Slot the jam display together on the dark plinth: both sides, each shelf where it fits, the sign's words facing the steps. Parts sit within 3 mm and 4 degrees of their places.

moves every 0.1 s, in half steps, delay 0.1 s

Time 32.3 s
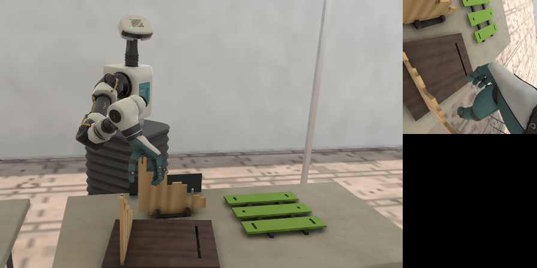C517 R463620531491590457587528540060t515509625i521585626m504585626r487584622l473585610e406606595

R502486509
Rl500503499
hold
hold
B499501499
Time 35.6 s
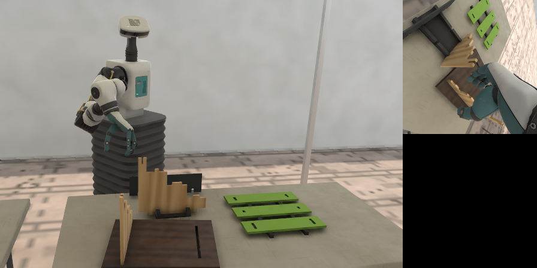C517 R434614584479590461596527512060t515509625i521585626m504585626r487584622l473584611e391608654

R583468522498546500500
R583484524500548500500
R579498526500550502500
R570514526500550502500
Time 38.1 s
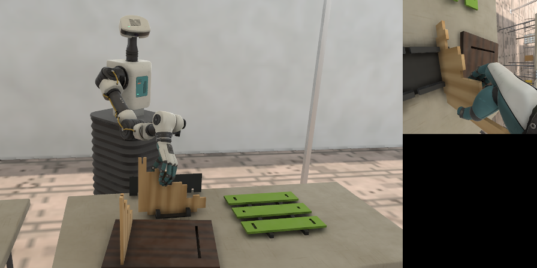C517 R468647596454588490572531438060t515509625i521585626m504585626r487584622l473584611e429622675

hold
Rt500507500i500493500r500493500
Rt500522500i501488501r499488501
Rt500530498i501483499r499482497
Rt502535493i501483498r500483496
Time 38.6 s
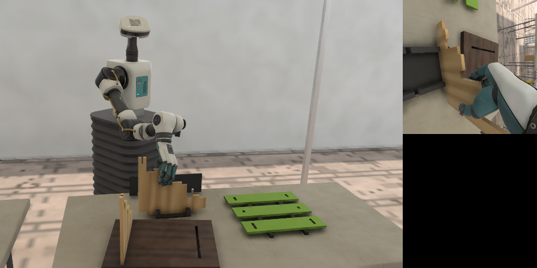C517 R468647596454588490572531438030t515533624i522571626m504585626r486569620l473583611e429622675

Rt505533489i500483496r501483495
R499496504t506534485i499483495r502484493
Rt504534481r502485492
Rt500534479r502486491
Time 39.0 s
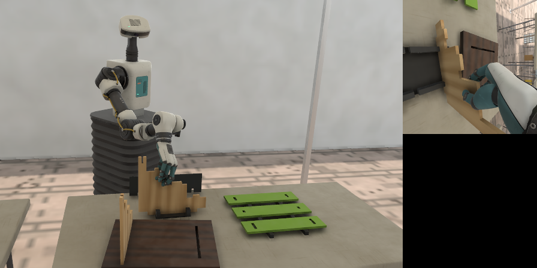C517 R468647595454588490572530437015t522549621i522572626m504585626r488551613l473583611e429622675

Rt497534477r501487490
Rt494534475r501488490
Rt493535473
hold
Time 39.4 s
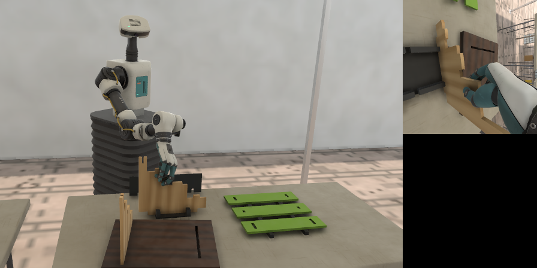C517 R468647596454588490572530438013t521551620i521574626m504585626r488548611l473584611e429622675

hold
R500490502
R499482504
R500466502
R500450502
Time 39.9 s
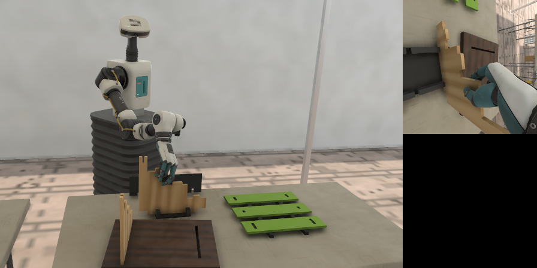C517 R468645596454588490572531438013t521552620i521574626m504585626r488548611l472584611e430621675

R499434504
R499428504
R499434504
R500446502
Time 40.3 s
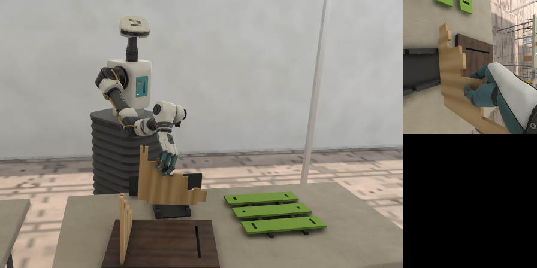C517 R468633596454588490572531438012t521553619i520575626m504585626r488548610l472584611e432616672

R500460502
R498474502
hold
R499492504
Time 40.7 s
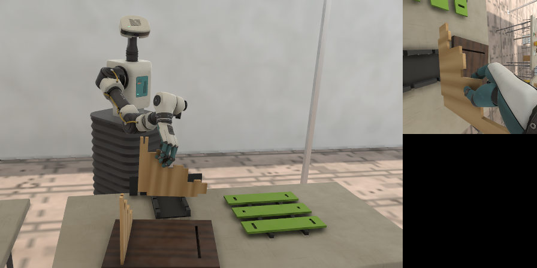C517 R468627595454588490572531438012t522553619i520575626m504585626r488548610l472584611e433613671

hold
hold
R490490500500494500500
R476486495500488500500
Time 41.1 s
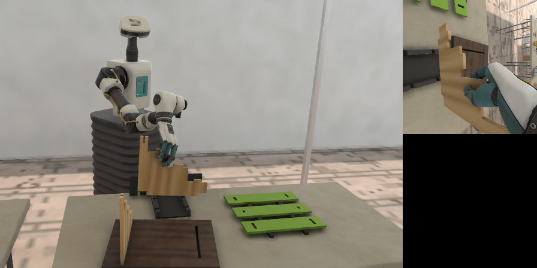C517 R468627595454588489573531439012t522553619i520575626m504585626r488548610l472584611e433613671

R458478488500482498500
R443470481500476498500
R426460473498468500500
R414456469498460500500
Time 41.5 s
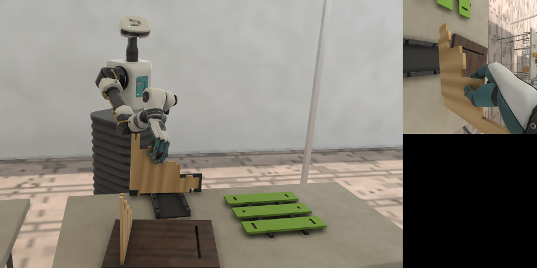C517 R457622591457588482582530452012t522553619i520575626m504585626r488548610l472584611e423614665

R407454467500458500500
R407454467500458500500
R407454467500458500500
R410454468500458498500
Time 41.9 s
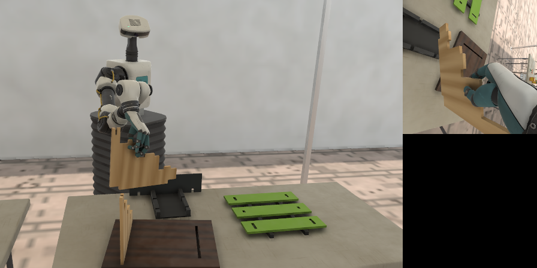C517 R438614583464588469593531479012t522553619i520575626m504585626r488548610l472584611e403609656

R420458472500464498500
R437466479500472498500
R458476488500480500500
R473482493500488500500
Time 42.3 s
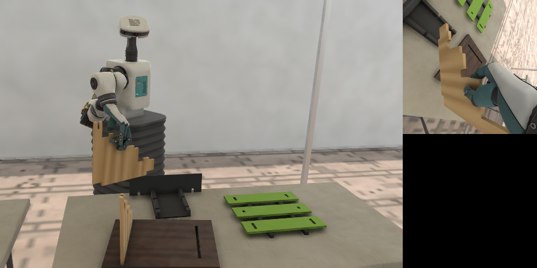C517 R424608577472588462595530499012t522553619i520575626m504585626r488548610l472585611e391602651

R486488499500494500500
hold
hold
hold
B502499502
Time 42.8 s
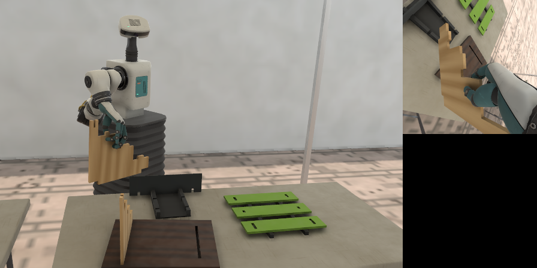C517 R423607576473588462595530502012t522553619i520575626m504585626r488548610l472585610e389601651

B508495508
B516490517
R505500497 B525484527
B533480534
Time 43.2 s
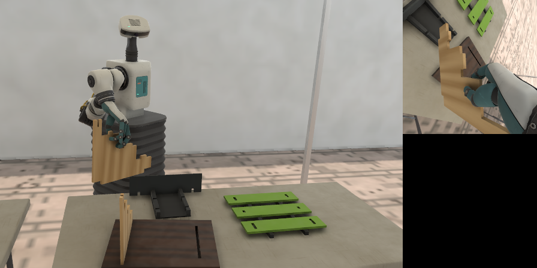C517 R433606571475588460595530506012t522553619i520575626m504585626r488548610l472585610e397601643

B540476540
B544474545
B546472548
B547472549
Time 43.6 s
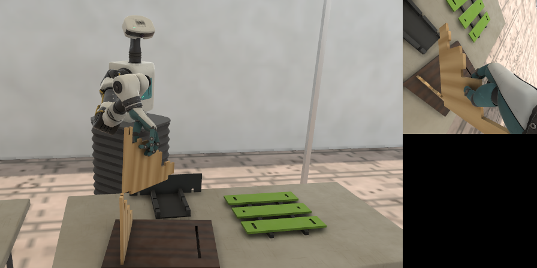C517 R468607555480588458594530519012t522553619i520575626m504585626r488548610l472585610e422601623

B547473548
B544475545
B540476541
B533480534
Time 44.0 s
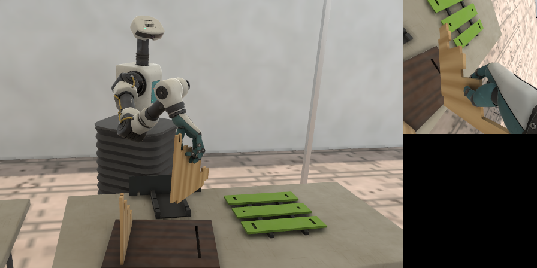C517 R502607545485588455591530530012t522553619i520575626m504585626r488548610l472585610e450601606

B525484527
B517489518
B508495509
hold
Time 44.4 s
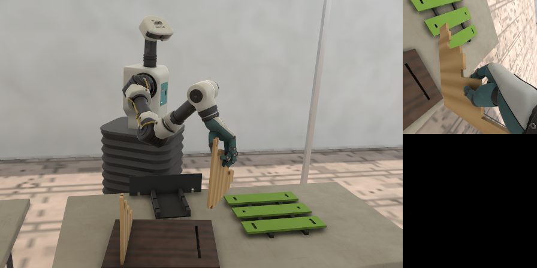C517 R522607541488588454588530536012t522553619i520575626m504585626r488548610l472586610e462601599

hold
hold
hold
hold
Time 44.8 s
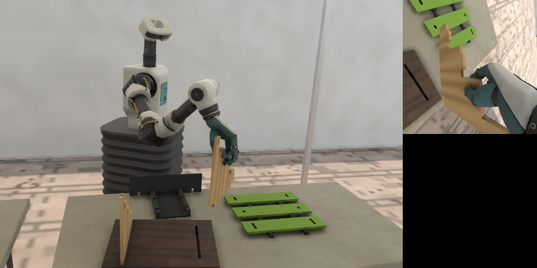C517 R521607542489588454588530536012t522553619i520575626m504585626r488548610l472586610e463601599

hold
hold
hold
hold
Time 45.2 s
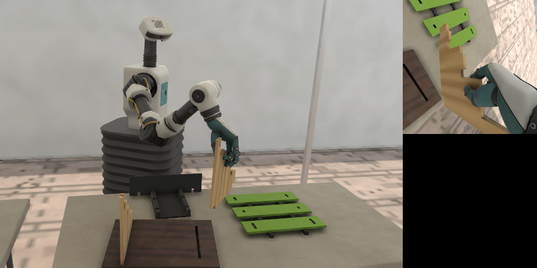C517 R522607542489588454588530536012t522553619i520575626m504585626r488548610l472586610e463601599

hold
R499498504
R499508504e500510498
R499526504e501528496
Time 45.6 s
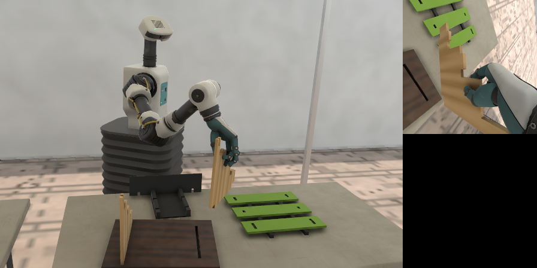C517 R522608542489588454588530536012t522553619i520575626m504585626r488548610l472586610e463602599

R499544504e499546496
R500552502500500500500e495552493
R498550502e491550492
R497542504e493546493
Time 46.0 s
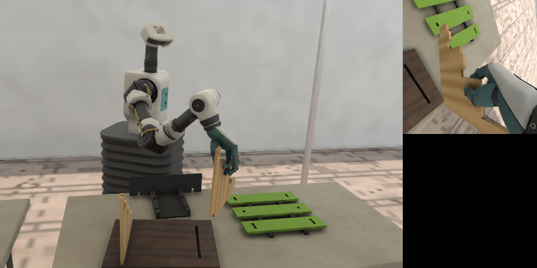C517 R522619542488588454588530536012t522553619i520575626m504585626r488548610l472586610e462612598

R497536506e494542491
R497530506e496540491
R495520503e502534490
R497504504
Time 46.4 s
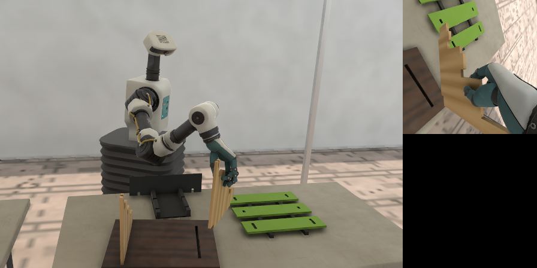C517 R522626542488588454588530536012t522553619i520575626m504585626r488548610l472586610e461621597

R497494504
R497488504
hold
hold
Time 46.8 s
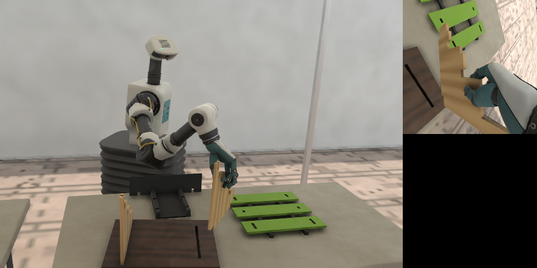C517 R521626542489588454588530536012t522553619i520575626m504585626r488548610l472586610e461622596

R498498502
R493500495500494498500
R484504487502488498500
R469510471504480499500
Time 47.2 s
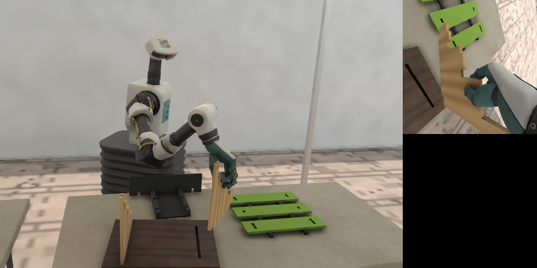C517 R520627540491589454587530540012t522553619i520575626m504585626r488548610l472586610e459621595

R459516459505470497500
R448522445505462495500
R444526440507460495500
R451528450507466497500
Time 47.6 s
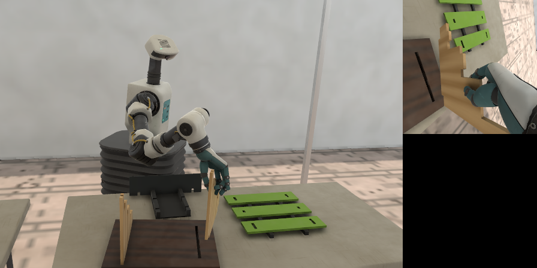C517 R512632531502590457577526558012t522553619i520576626m504585626r488548610l472586610e455615592

R466532467505472497500
R481530484500484498500
R489524496500492500500
R493516503
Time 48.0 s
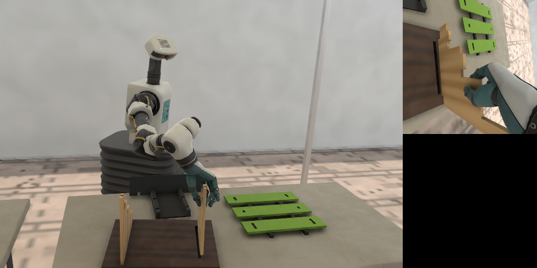C517 R507639523511591460567523571012t522553619i520576626m504585626r488548610l472586610e458611592

R497508506
hold
hold
hold
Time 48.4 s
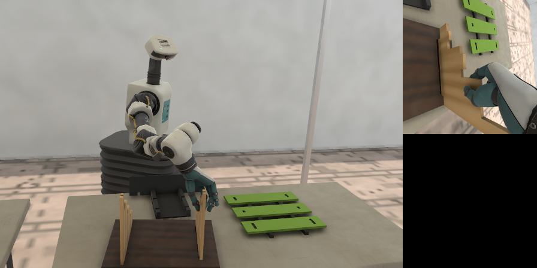C517 R507641523510591461566523571012t522553619i520576626m504585626r488548610l472586610e458612593

hold
hold
R497496507
R496496509
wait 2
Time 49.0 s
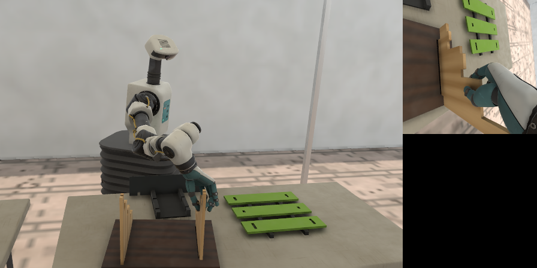C517 R507641524510591461566523571012t522553619i520576626m504585626r488548610l472586610e457612592

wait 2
R497498506
R497500507
R495504507
R495504507
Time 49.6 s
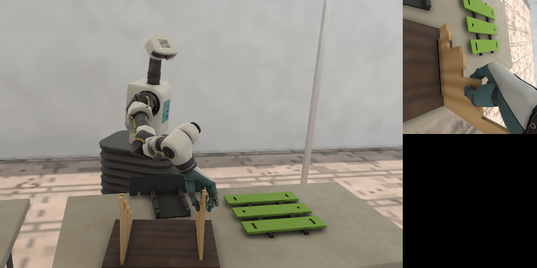C517 R506642524510591461566523571012t522553619i520576626m504585626r488548610l472586610e456613592

R497506506
R497506504
R498504500
R500504500498500500500
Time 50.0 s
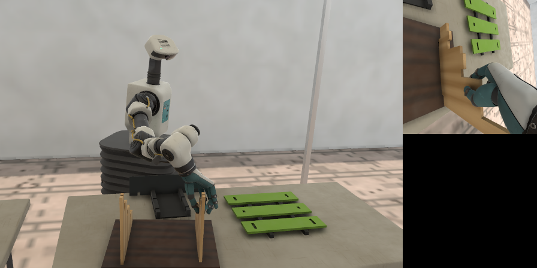C517 R506644523510591461566523571012t522554619i520576626m504585626r488548610l472586610e456613592

R500506500
R498508500
R498508502496500501500
R499508506494500501500
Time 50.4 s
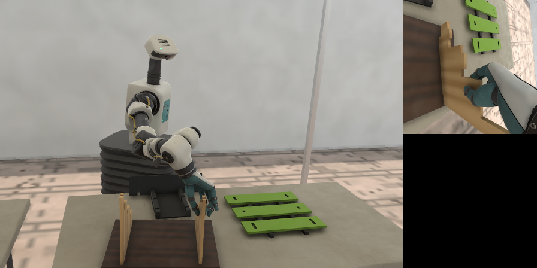C517 R506645522510591460566523571011t522554619i520576626m504585626r488548611l472586610e457613593

R497508507
R497510507496500499500
R498510510496500499500
R498512510
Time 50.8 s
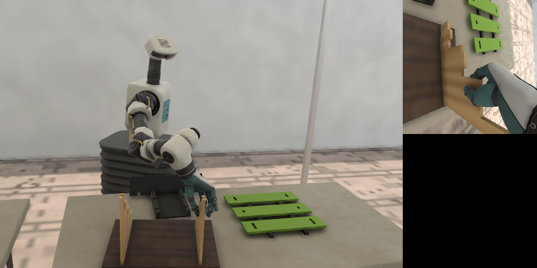C517 R506646524511590457566526571011t522554619i520576626m504585626r488548610l472586610e452616592

R498510510
hold
R501508506
hold
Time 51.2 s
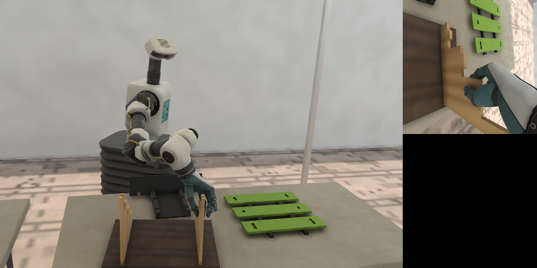C517 R506647525511589457566526570011t522554619i520576626m504585626r488548610l472586610e449617592

Rt496531475
Rt495532474
Rt493532474
R499510506t497517489i501488498r501494496l500501500
Rt500499500i500500501r500499500l500501500
R499510506500500502500t500498500i500502500m500502500r500502501l500502499
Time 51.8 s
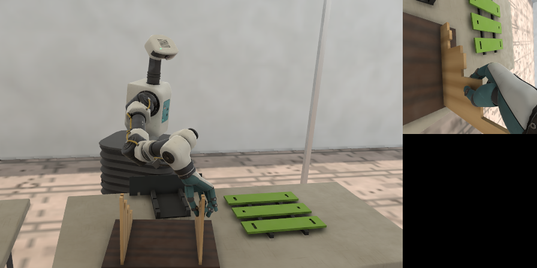C517 R506647525511589457566526570013t522553619i520576626m504585626r489548610l472586610e449617592

R499508504t499496500i500505500m500505500r499504501l500504499
Rt497480503i500510499m500511500r499516505l500508497
Rt494458505i501516499m500514500r498523508l499512495
Rt494461504i501510499m500507500r499521508l500509497
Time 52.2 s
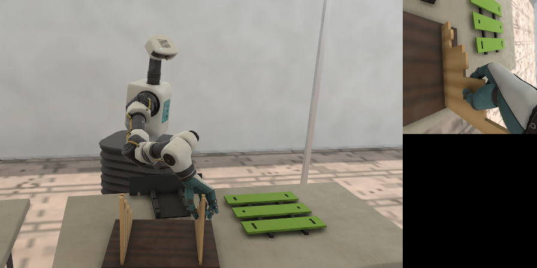C517 R506649525510590457566527570043t520533623i520587626m504595626r487562615l472591609e449618592

Rt496476502i501500500m500499500r500518505l501505498
Rt498492500i500493500m500493500r501513503l501502499
Ri500494500m500491500r501510502l501498501
R498496502t499500500m500491500l500495502
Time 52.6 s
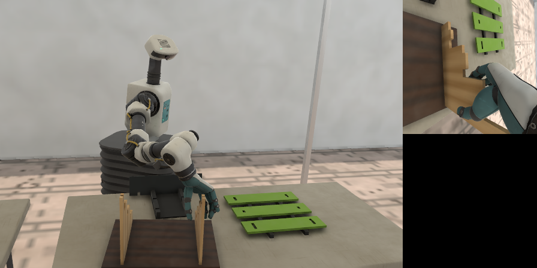C517 R506648525510589456566527570063t516509625i521585625m504590626r488583622l473595607e448618592

Rm500493500l500493502
hold
Rl500497501
Rl500498500
R497494506t500493500i500506500m500506500r500507500l500502500
R497488506t500485500i500514500m500514500r500514500l500509497
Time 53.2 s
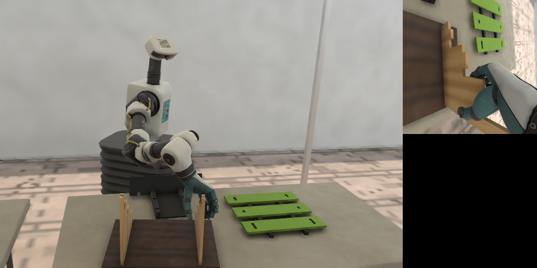C517 R506648525510589457566527570063t515508625i521586625m504586626r488586622l472588609e449618592

R497478504r500514500
R497460504l500508497
R499444506
R502432511500504498500
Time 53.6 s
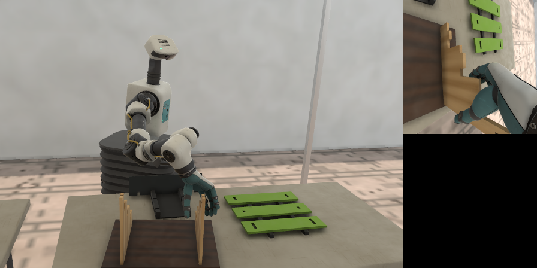C517 R506642525510589456566527570089t515494625i521599625m504599626r488600622l472598606e451615592

R509428518500508498500
R522434531503518496500
R538442544505526495500
R548462556507534493500
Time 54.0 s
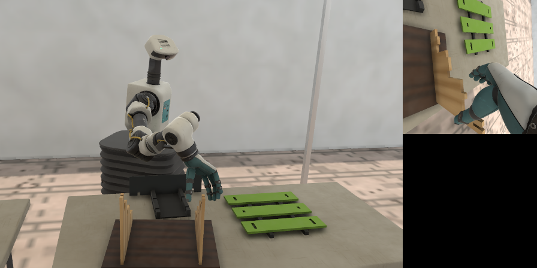C517 R510630528508590457572524564089t515494625i521599625m504599626r488600622l473598606e453614592

R555480564508538491500
R558502566510540492500
R560518567510542492500
R553530561508538491500
